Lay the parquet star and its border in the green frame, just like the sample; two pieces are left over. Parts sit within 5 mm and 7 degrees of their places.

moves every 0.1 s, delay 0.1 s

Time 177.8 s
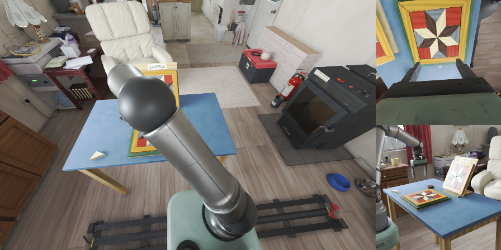C551 R437627367500600500512500401090e485537296

done
